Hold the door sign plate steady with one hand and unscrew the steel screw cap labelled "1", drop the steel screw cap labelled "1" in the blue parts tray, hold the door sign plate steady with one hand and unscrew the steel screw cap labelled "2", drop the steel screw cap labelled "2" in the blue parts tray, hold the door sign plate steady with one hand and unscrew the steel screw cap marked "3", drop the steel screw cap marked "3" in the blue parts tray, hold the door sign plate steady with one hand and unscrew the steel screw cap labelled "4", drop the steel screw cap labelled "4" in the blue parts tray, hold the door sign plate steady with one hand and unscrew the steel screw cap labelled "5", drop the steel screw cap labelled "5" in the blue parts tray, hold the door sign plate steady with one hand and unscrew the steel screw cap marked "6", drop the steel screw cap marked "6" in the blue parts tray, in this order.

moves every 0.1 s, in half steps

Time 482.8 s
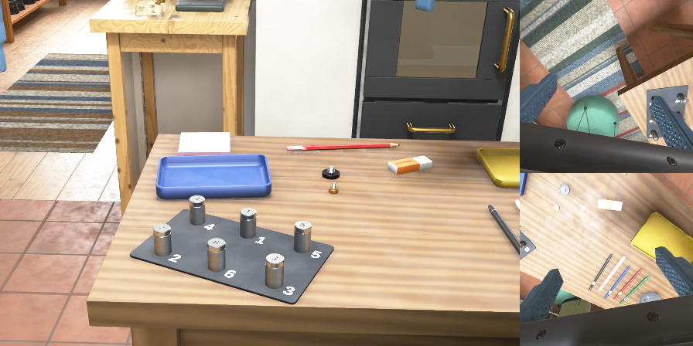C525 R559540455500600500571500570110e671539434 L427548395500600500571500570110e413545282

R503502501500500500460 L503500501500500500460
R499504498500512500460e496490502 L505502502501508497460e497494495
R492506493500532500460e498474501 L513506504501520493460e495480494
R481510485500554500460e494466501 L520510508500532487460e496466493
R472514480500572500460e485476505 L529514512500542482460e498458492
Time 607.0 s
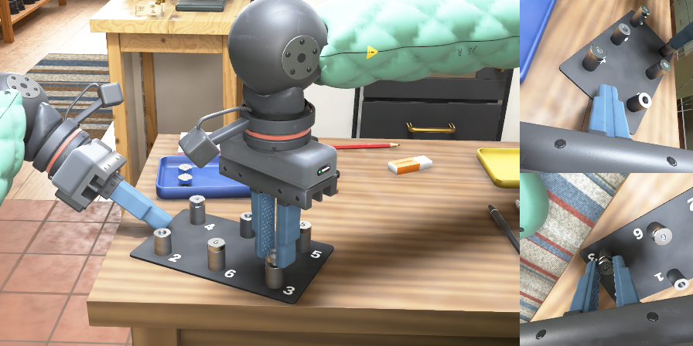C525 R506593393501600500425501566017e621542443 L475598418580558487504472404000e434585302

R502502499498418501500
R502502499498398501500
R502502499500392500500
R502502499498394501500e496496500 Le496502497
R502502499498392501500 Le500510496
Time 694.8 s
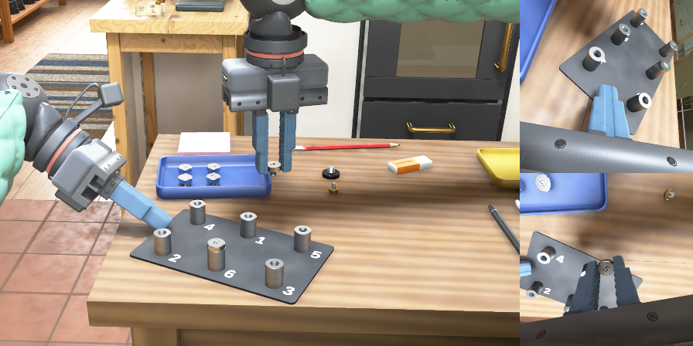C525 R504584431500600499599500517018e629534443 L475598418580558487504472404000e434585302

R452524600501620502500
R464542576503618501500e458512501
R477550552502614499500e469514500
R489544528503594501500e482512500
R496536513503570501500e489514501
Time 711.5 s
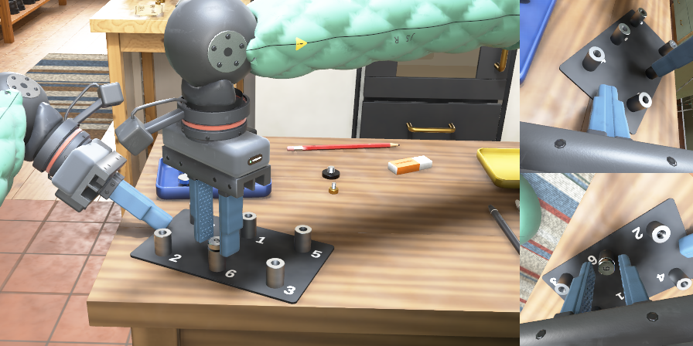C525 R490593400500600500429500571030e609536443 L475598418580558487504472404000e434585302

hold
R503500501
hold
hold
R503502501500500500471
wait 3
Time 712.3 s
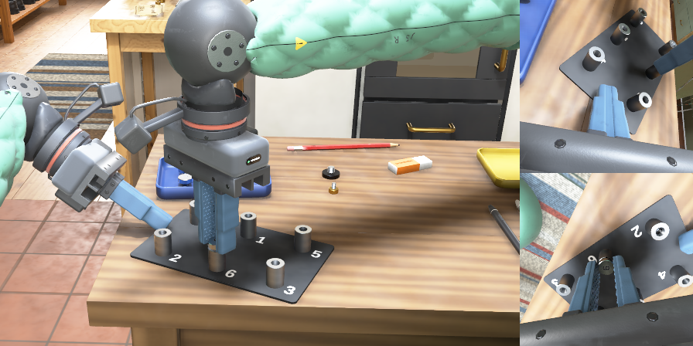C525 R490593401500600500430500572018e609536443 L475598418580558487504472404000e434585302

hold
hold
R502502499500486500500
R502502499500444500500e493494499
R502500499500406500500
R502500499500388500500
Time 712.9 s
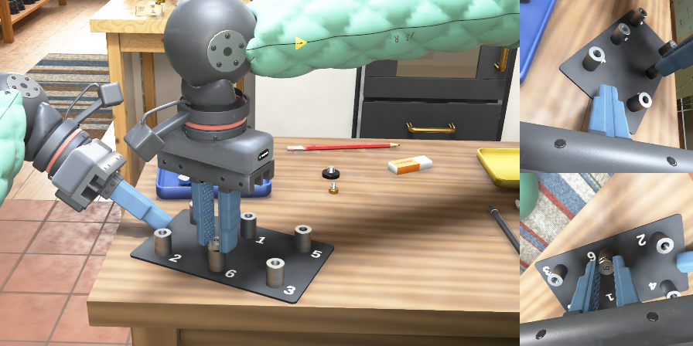C525 R490593401500600500409500543018e609536443 L475598418580558487504472404000e434585302

R502500499500384500500
R502500499498384501500e493500499
R502500499498386501500
R502500499500386500500
R502500499500384500500e493500499
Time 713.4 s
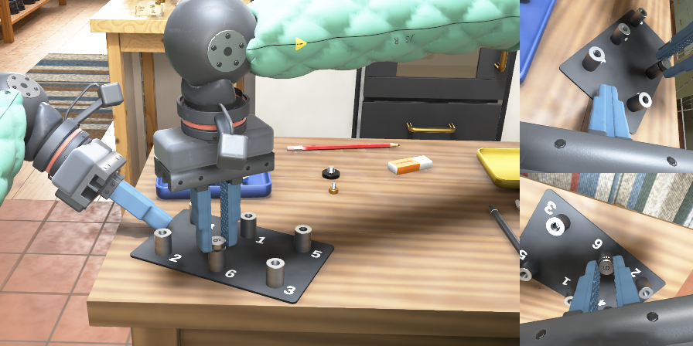C525 R490593401500600501418501443018e609537443 L475598418580558486504472404000e434585302

R502500499498384501500
R503500501500384500500
R503500501500386500500e493498499 Le497500499
R503500501499386498500
R503500501499386498500
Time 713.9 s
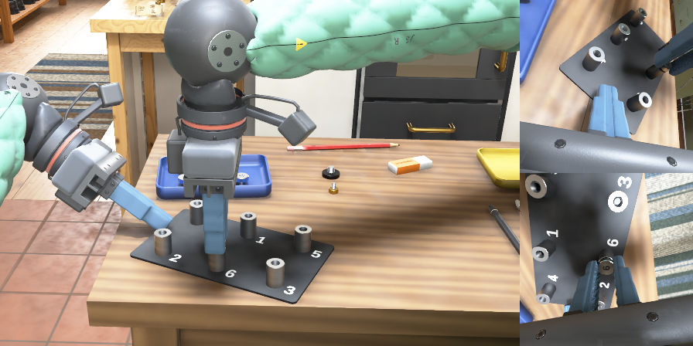C525 R490593400500600501507500400018e609537443 L475598418580558487504472404000e434585302

R503500501500384500500e493500499
R503500501498382501500
R503500501497386499500
R503500501500386500500e493498499 Le497502499
R503500501500384500500
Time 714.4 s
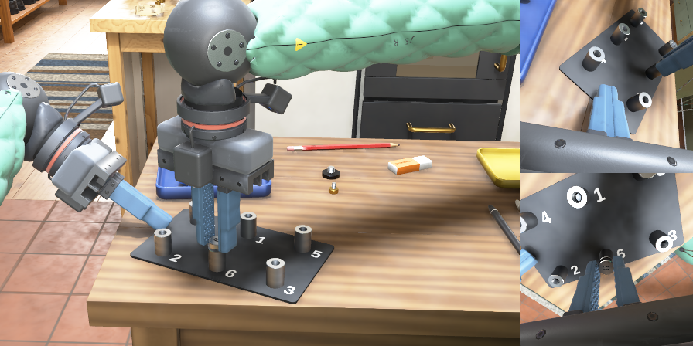C525 R490593400500600500589500455018e609538443 L475598418580558487504472404000e434585302

R503500501499382498500
R503500501499382498500e493498499 Le496500497
R503500501500384500500
R503500501500384500500
R503500501500384500500e490498498
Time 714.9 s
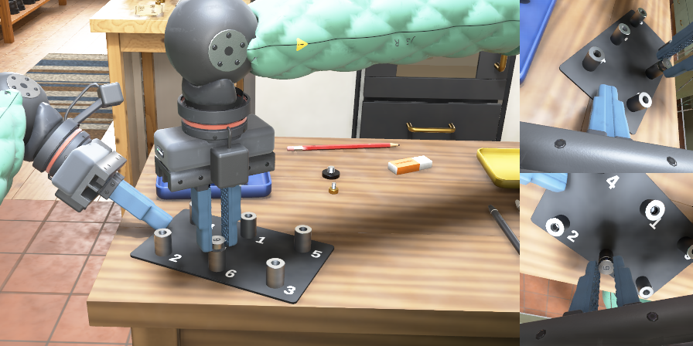C525 R490593400500600500583500555018e609539443 L475598418580558487504472404000e434585302

R501500502500384500500 Le501508497
R501500502500386500500
R501500502500398500514e493494499
R503500501500440500512
hold
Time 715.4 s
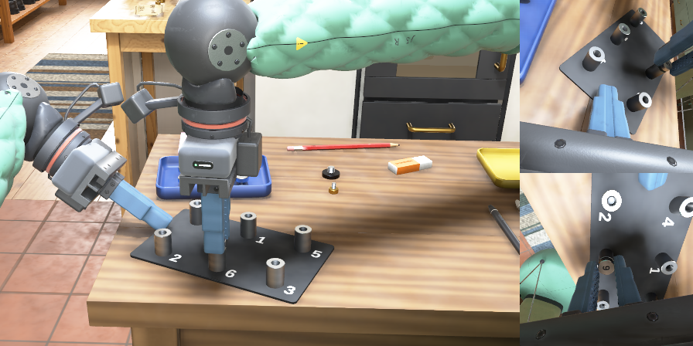C525 R490593401500600500510500600030e609538443 L475598418580558487504472404000e434585302

R502502499
R502502499500514500500
R502502499500556500500
R503500501500594500500
R503502501500612500500
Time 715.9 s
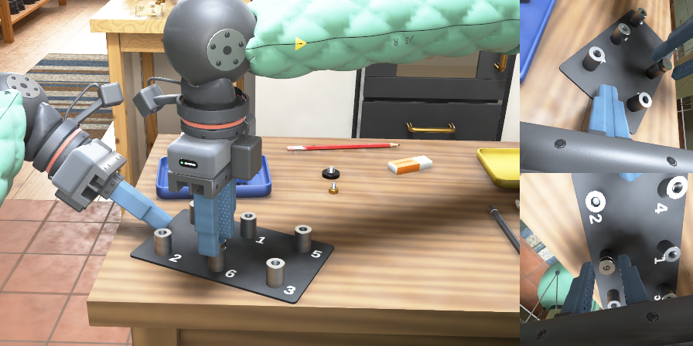C525 R490593400500600500544500590030e609538443 L475598418580558487504472404000e434585302

R503502501500614500500e493496499
R502502499501614502500
R502500499501614502500
R503502501500618500500e493496499 Le496502497
R503500501500618500500
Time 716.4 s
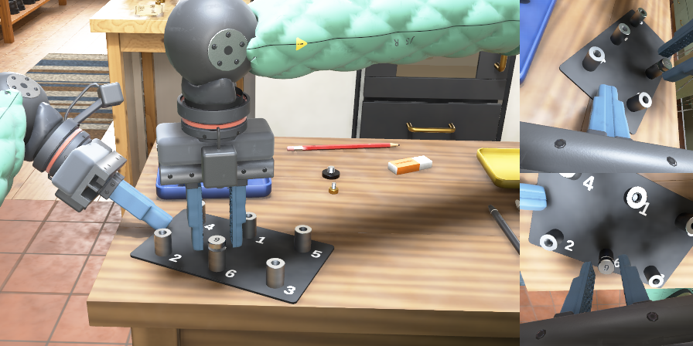C525 R490593400500600500598500519030e609538443 L475598418580558487504472404000e434585302

R503502501500616500500
R502500499500614500500e493494499
R503502501500618500500
R502500499503614501500
R503502501503616501500e490496498
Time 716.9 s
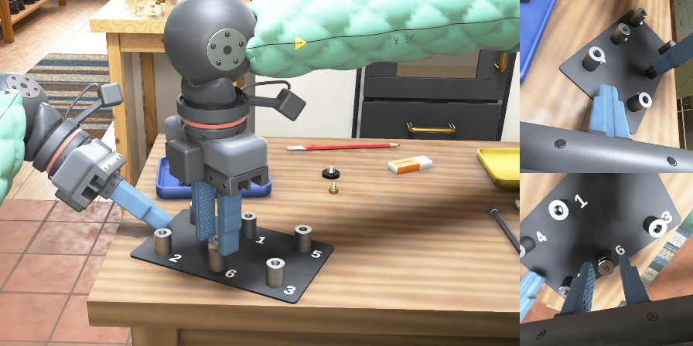C525 R490593400500600500557500418030e609538443 L475598418580558487504472404000e434585302

R503500501500616500500
R503502501500618500500
R502502499500616500500e493492499
R502502499501614502500
R503500501501614502500
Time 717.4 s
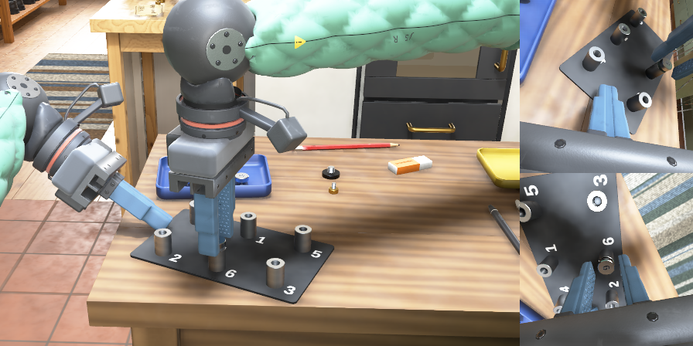C525 R490593400501600500468500405030e609536443 L475598418580558486504472404000e434585302

R503502501500618500500
R501502502500616500500e490492498
R502502499500614500500
R502500499500614500500
R502500499500614500500
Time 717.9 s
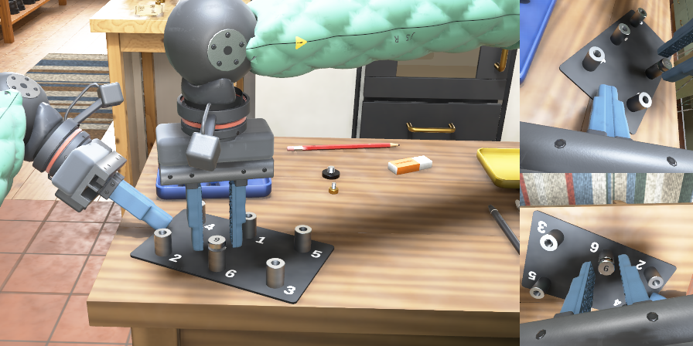C525 R490593400500600500402500480030e609536443 L475598418580558487504472404000e434585302

R503500501502616499500e493490499
R503502501502618499500
R503500501500602500500
R502502499500560500500
hold
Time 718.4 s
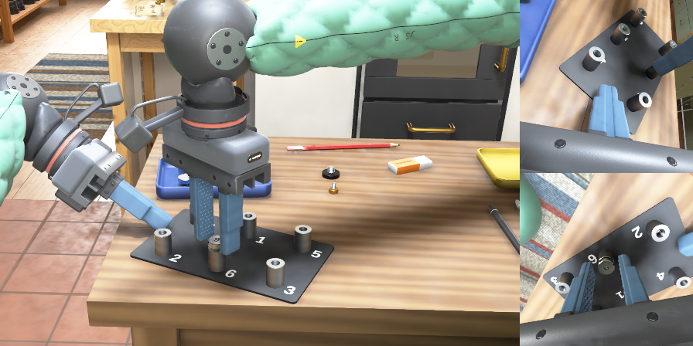C525 R490593401501600500429500571030e609536443 L475598418580558487504472404000e434586302

hold
hold
R503500501501500502471
hold
hold
hold
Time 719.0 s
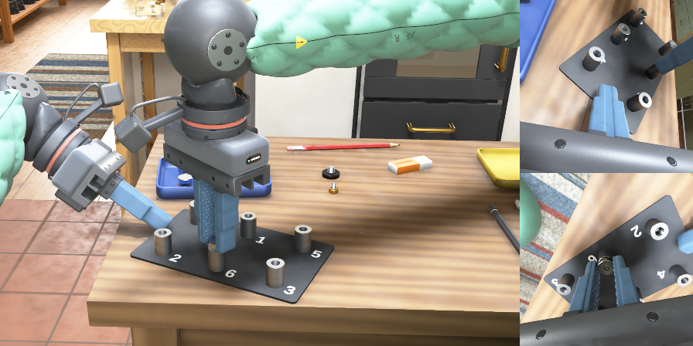C525 R490593401500600501430500572018e609536443 L475598418580558487504472404000e434586302

hold
hold
R503502501500486500500
R503502501500446500500
R503502501497406499500e493496499
R503502501499386498500
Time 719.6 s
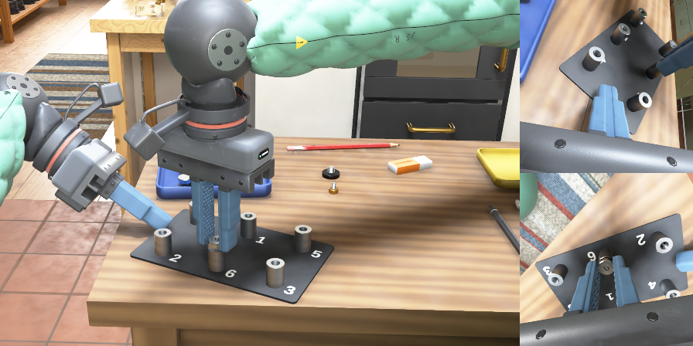C525 R490593400500600500409500542018e609536443 L475598418580558487504472404000e434585302

R502502499500386500500
R502502499500384500500
R503502501500384500500e493500499
R503502501500386500500
R503502501500382500500
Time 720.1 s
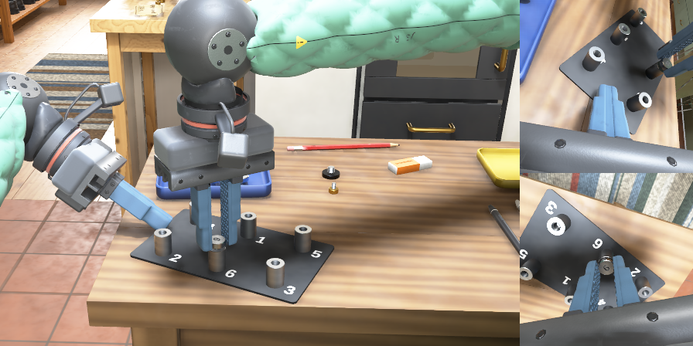C525 R490593400500600500418500443018e609536443 L475598418580558487504472404000e434585302

R503502501499386498500e493496499
R503502501499386498500
R502502499500386500500
R503502501498386501500
R503502501498386501500e493500499
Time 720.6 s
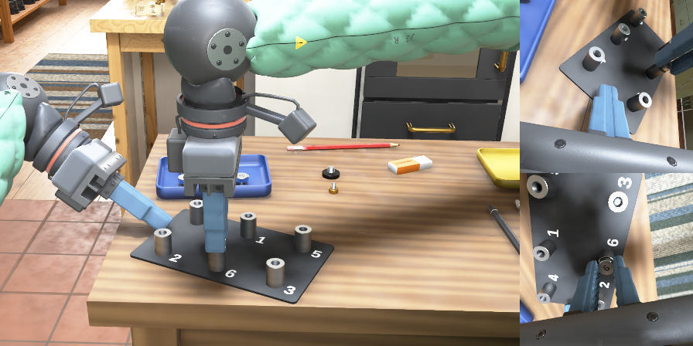C525 R490593400500600500508500400018e609537443 L475598418580558487504472404000e434586302

R503502501500384500500
R502502499500384500500
R502502499500384500500e490502498
R502502499499386498500
R503502501499386498500
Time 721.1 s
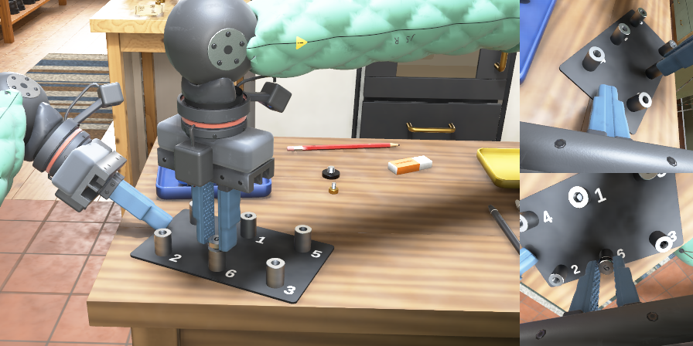C525 R490593401500600501590500456018e609538443 L475598418580558487504472404000e434585302

R503502501498384501500e495496498
R503502501498382501500 Le499504498
R503500501500386500500
R502500499500384500500
R502500499500384500500
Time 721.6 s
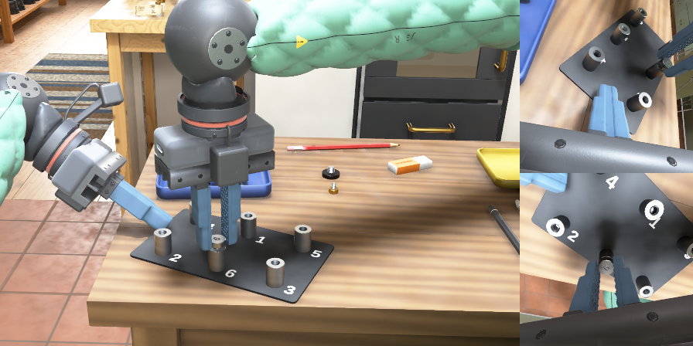C525 R490593401500600500584500555018e609537443 L475598418580558487504472404000e434585302

R502500499499382498500
R502500499499384498500
R502500499500398500515
R502500499500438500512
hold
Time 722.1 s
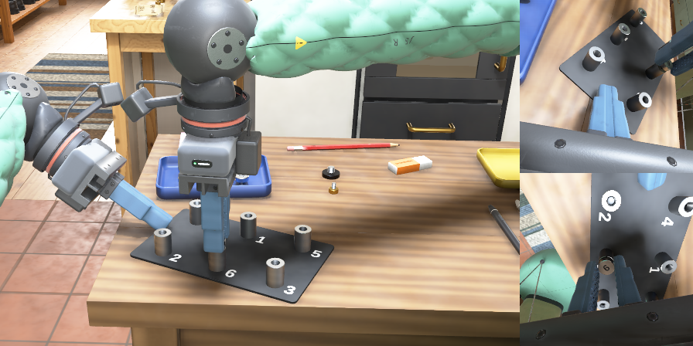C525 R490593401500600500512500599019e609539443 L475598418580558487504472404000e434585302

hold
R503502501500514500500e496494500
R503502501501556502500
R503502501501596502500e496492500 Le497498499
R503504501500614500500
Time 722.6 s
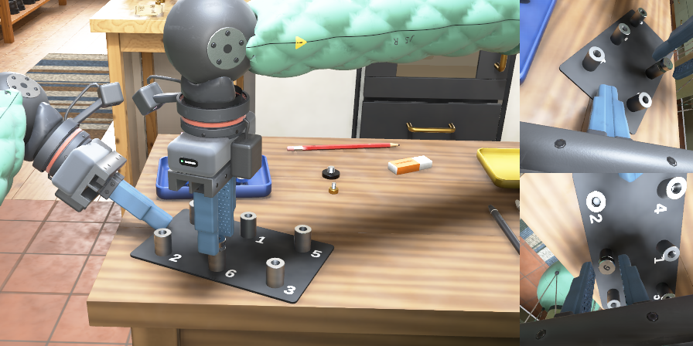C525 R490593400500600501544499590030e609538443 L475598418580558487504472404000e434585302

R503500501500614500500
R503500501500614500500e493498499
R503502501501614502500
R502502499501614502500e495494498 Le497500499
R502502499500614500500
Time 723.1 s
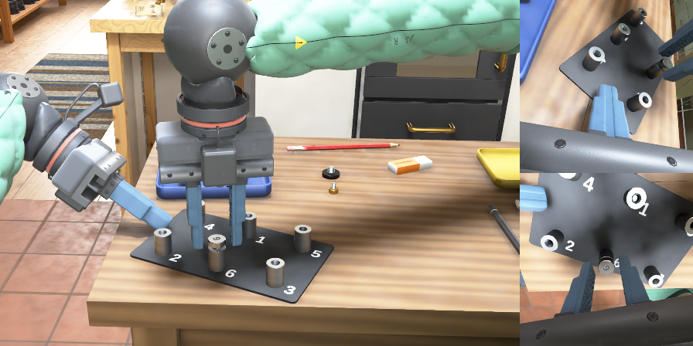C525 R490593400500600500600500509030e609538443 L475598418580558487504472404000e434584302

R502500499500618500500
R503500501501618502500e495492498
R503502501501614502500
R503500501500616500500
R503498501500614500500
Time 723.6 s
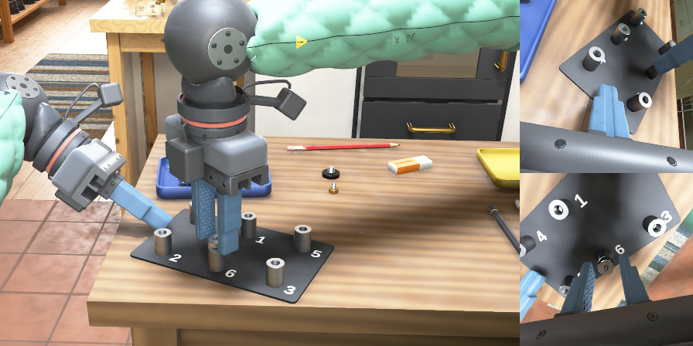C525 R490592401500600500557500418030e609537443 L475598418580558487504472404000e434586302

R503502501500614500500
R502502499500614500500e494492501
R502502499500618500500
R502502499503616501500
R504506500502614499500
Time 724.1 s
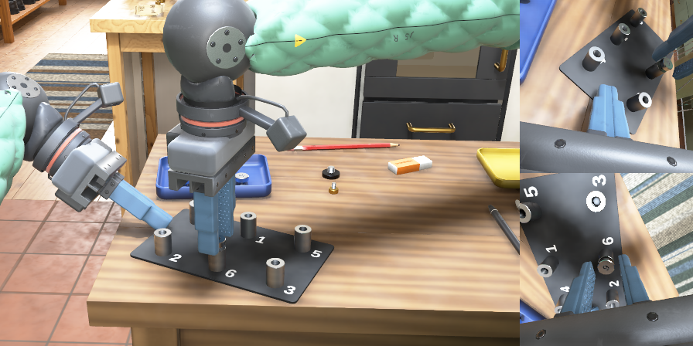C525 R490593401500600500467500406030e609537443 L475598418580558487504472404000e434584302

R503500501500614500500e493496499
R501500502501616502500 Le502508499
R502500499501616502500e495488498
R502502499500616500500
R501498502500616500500
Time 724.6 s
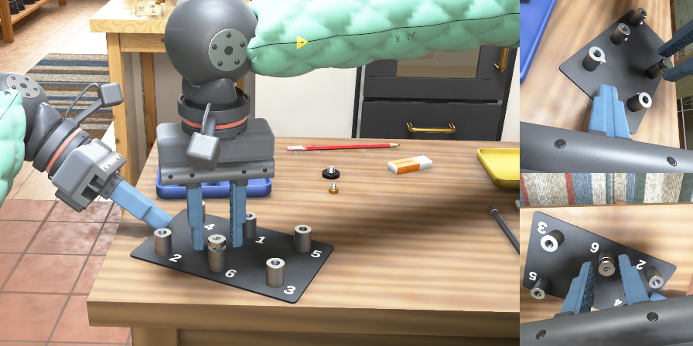C525 R490593400500600500400500491030e609536443 L475598418580558487504472404000e434586302

R503500501500614500500
R504502500500616500500
R502502499500604500500e494492501
R502502499500558500500
hold
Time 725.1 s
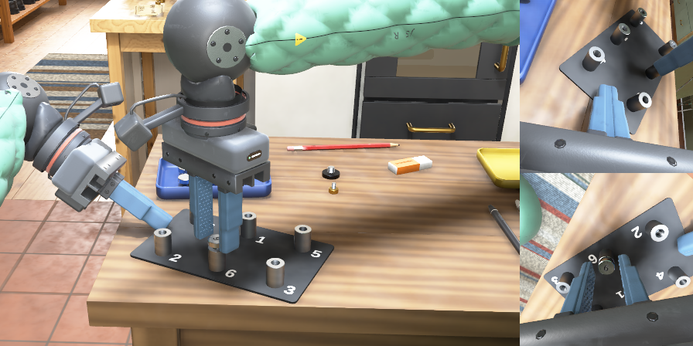C525 R490592401500600500429500571030e609534443 L475598418580558487504472404000e434585302

R503504501500502500500
hold
hold
hold
R503502501500500500470
hold
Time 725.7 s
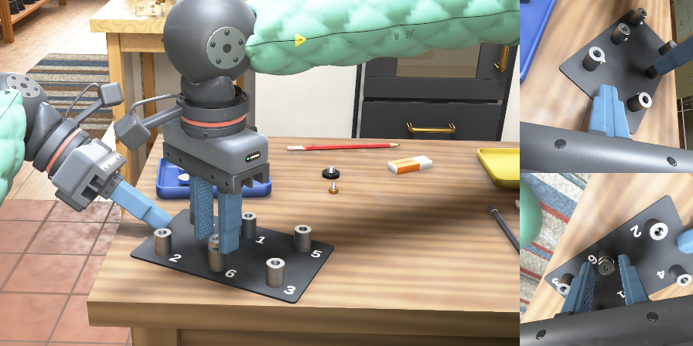C525 R490593401500600500430500572030e609535443 L475598418580558487504472404000e434585302

hold
hold
R501500502500486500500
R501500502500444500500
R501500502500406500500
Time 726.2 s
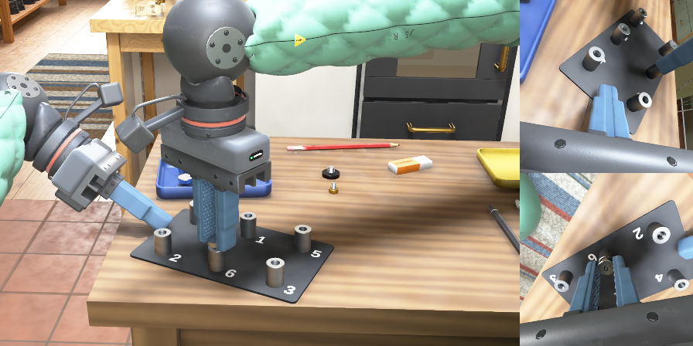C525 R490593401501600500420501560018e609535443 L475598418580558487504472404000e434585302

R501500502500386500500e496496500
R501500502500384500500
R501500502500384500500
R501500502498386501500
R501500502498384501500e496500500
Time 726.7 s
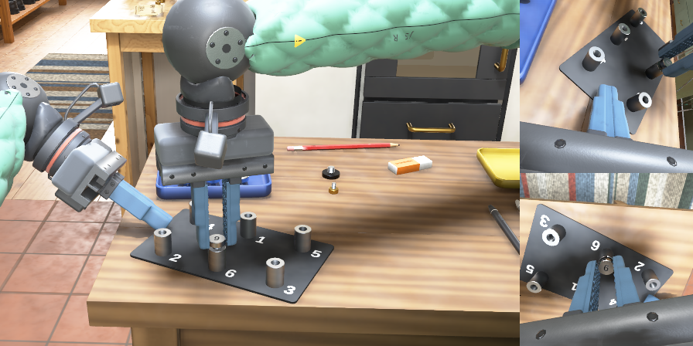C525 R490593401501600500404501472018e609536443 L475598418580558487504472404000e434585302

R501500502500384500500
R501500502501384502500
R501500502499380503500e496498500 Le496502497
R501500502498380501500
R503500501500382500500
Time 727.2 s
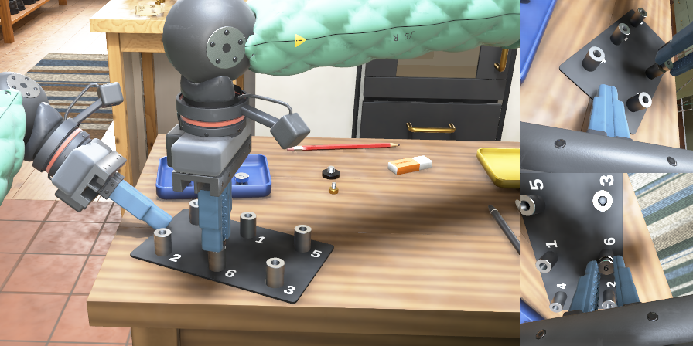C525 R490593401501600500486500401018e609536443 L475598418580558487504472404000e434585302

R501500502500382500500e496496500
R501500502498384501500
R501500502498384501500
R501500502498386501500
R503500501500386500500e493496499
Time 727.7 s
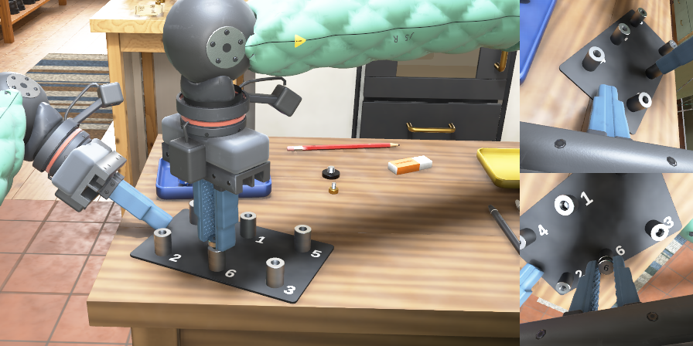C525 R490592401500600500579500438018e609537443 L475598418580558487504472404000e434585302

R501500502500384500500
R501500502500386500500
R501500502500384500500e493496499
R501500502500384500500
R501500502500384500500
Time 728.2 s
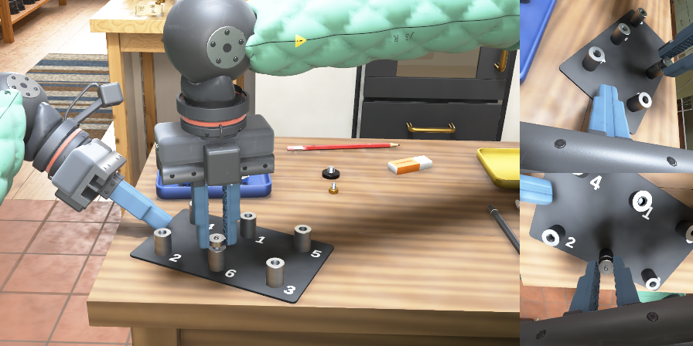C525 R490592401500600500593500538018e609537443 L475598418580558487504472404000e434585302

R501500502500386500500
R501500502500386500500e493494499
R501500502500386500500
R501500502500396500514
R501500502500442500512
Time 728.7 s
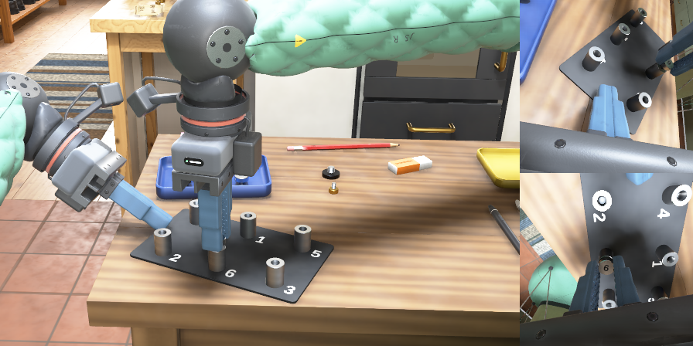C525 R490592401500600500525500597018e609538443 L475598418580558487504472404000e434585302

R501500502500480500500
hold
R504502498500514500500
R504502498500556500500
R503502501501594502500e496494500
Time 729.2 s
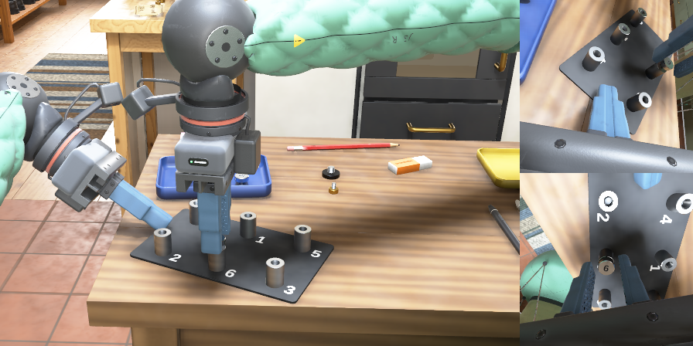C525 R490592401501600500524500597030e609538443 L474598418580558487504472404000e434585302

R503500501501614502500 Le501500497
R503500501501616502500e493494499
R504506498500618500500 Le499510498
R501498502500616500500e490490498
R504506500500616500500
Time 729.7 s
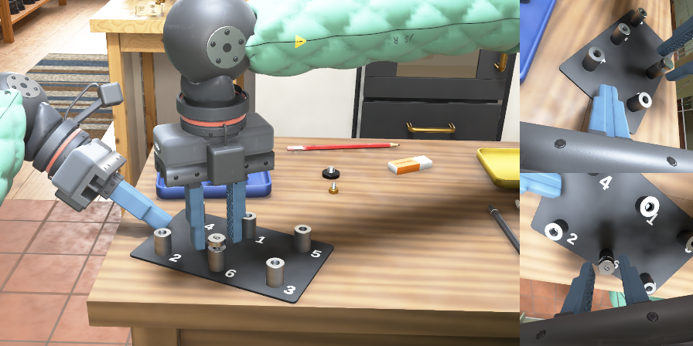C525 R490593401501600500596499529030e609538443 L475598418580558487504472404000e434585302

R501496502501618502500
R502500499501618502500e493498499
R503500501500614500500
R503502501500616500500e493494499
R503504501500614500500
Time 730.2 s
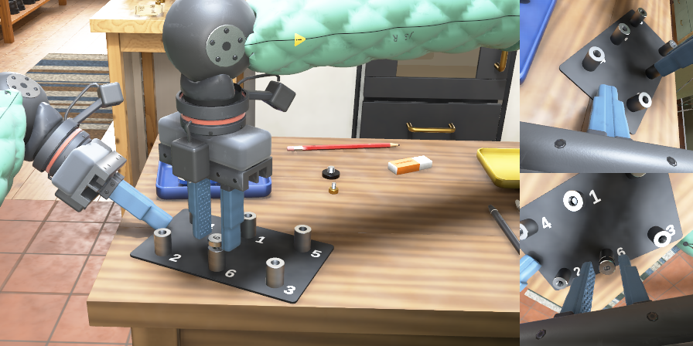C525 R490592401501600500573500432030e609537443 L475598418580558487504472404000e435585302

R502500499501616502500
R502500499501618502500e493494499 Le497502499
R503500501500614500500
R503500501500616500500
R503502501500616500500e493496499
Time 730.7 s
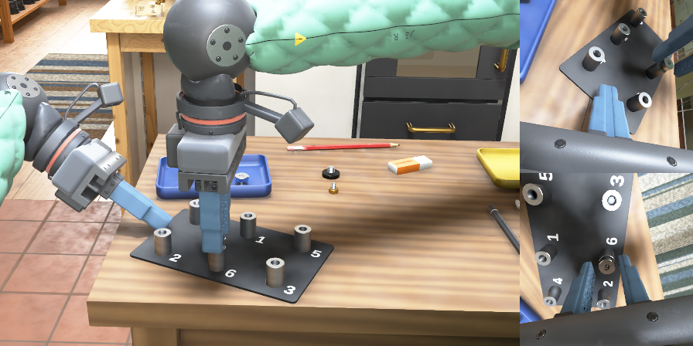C525 R490592401500600500487500401030e609537443 L475598418580558487504472404000e434585302

R502502499502614499500
R502502499502616499500
R502502499501616502500e495496498
R503500501501614502500
R503500501500614500500
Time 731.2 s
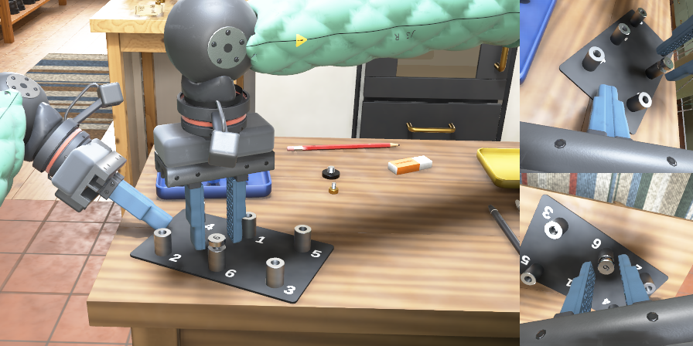C525 R490593401500600500405500470030e609536443 L475598418580558487504472404000e434586302

R501498502500616500500e493490499
R503502501500614500500
R502502499500616500500
R502502499500604500500
R503502501500560500500
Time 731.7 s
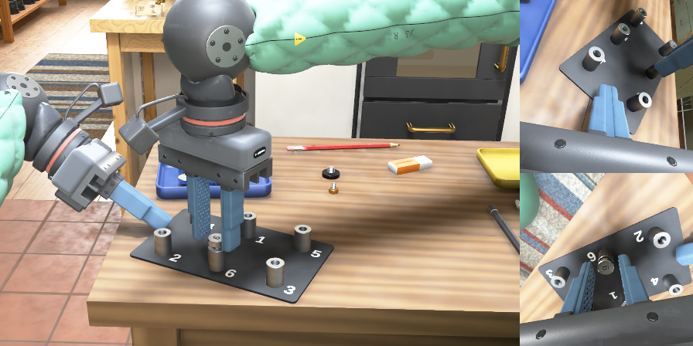C525 R490592401500600500424500565030e609535443 L475598418580558487504472404000e434586302

hold
hold
R502502499
R503502496500500500470
hold
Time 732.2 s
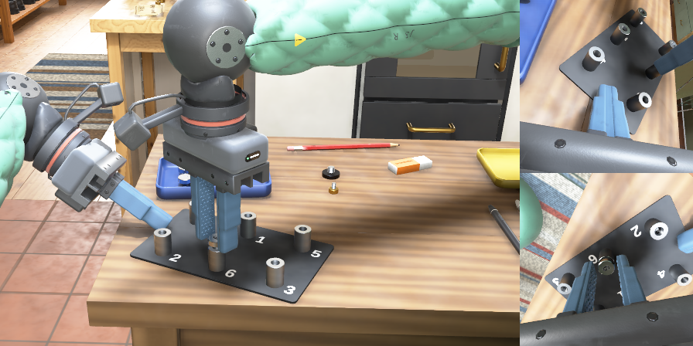C525 R490592401500600500430500572026e609535443 L475598418580558487504472404000e434586302

hold
hold
R503502501500492500500
R503502501500456500500
R503502501500416500500
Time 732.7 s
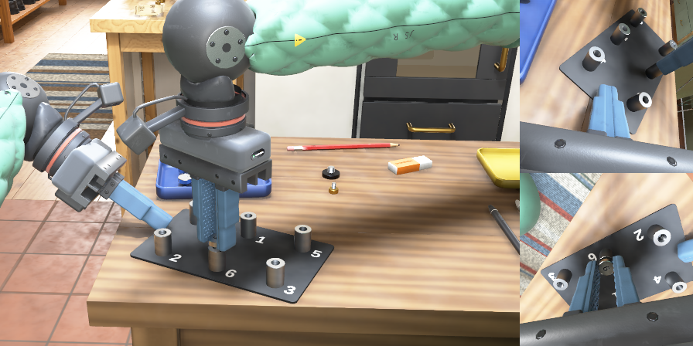C525 R490592400501600500417501556018e609536443 L475598418580558487504472404000e434586302

R503502501500396500500e493500499
R503502501500392500500
R503502501500394500500
R503502501498392501500e496502500
R503502501498392501500
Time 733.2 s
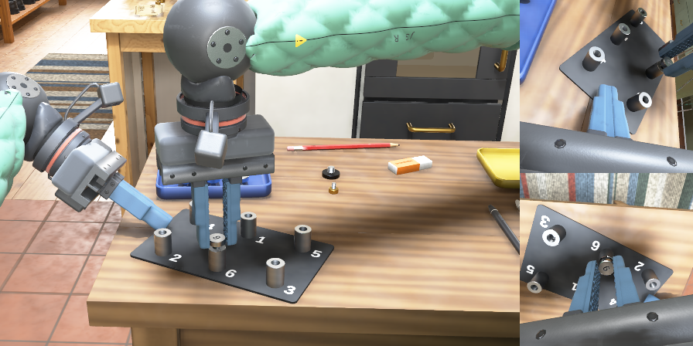C525 R490592400500600500407500463018e609537443 L475598418580558487504472404000e434585302

R503502501500392500500
R500502500500392500500e493496499
R500502500500392500500
R500502500498392501500
R502502499498390501500
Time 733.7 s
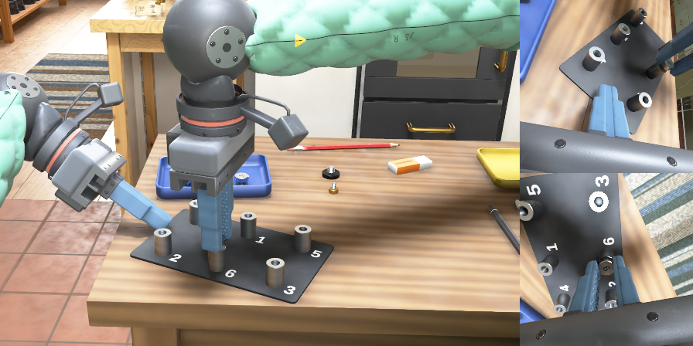C525 R490592401501600500480500402018e609537443 L475598418580558487504472404000e434586302

R502502499500392500500e493496499
R502502499498394501500
R502502499498392501500
R502502499498392501500
R502502499498392501500e493498499
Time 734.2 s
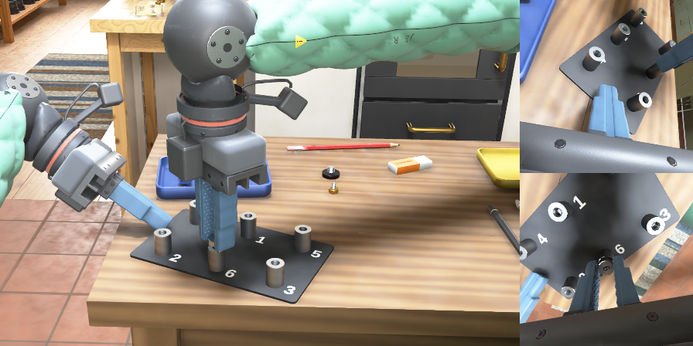C525 R490592401500600500570500428018e609538443 L475598418580558487504472404000e434586302

R502502499498392501500
R502502499500394500500
R502502499500394500500
R502500499499392498500e493496499
R502500499497392499500 Le499502498
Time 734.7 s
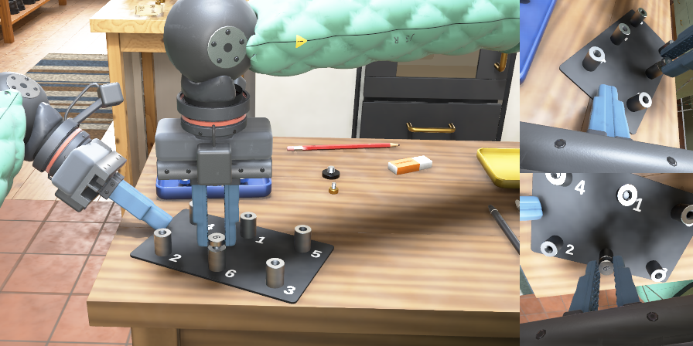C525 R490592401500600501600500507018e609538443 L474598418580558487504472404000e434586302

R502500499499390498500
R502500499500392500500
R502502499500394500500
R502500499500392500500
R502500499497392499500
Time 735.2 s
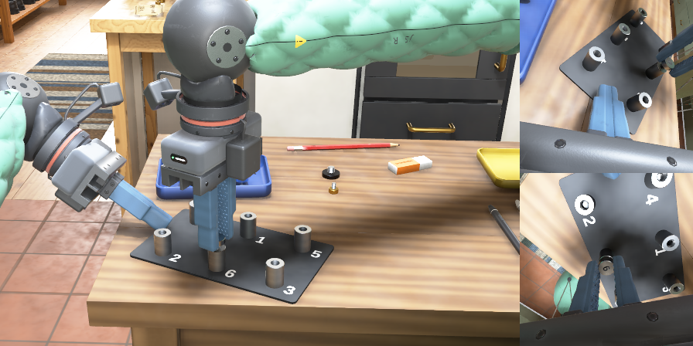C525 R490592400500600501540499591018e609538443 L474598418580558487504472404000e434586302

R503500501497396499500
R503498501500436500500
R503494501501476502500
R503490501e493486499 Le499502498
R503488501500500500500
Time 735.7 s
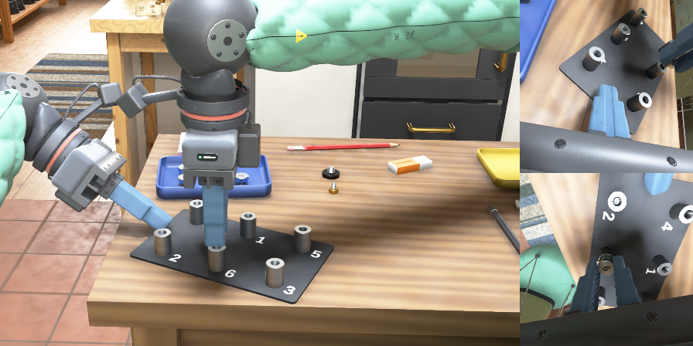C525 R490590401500600500503500600018e609538443 L474598418580558487504472404000e434586302

hold
R502498499
hold
hold
R503490510
R504480525
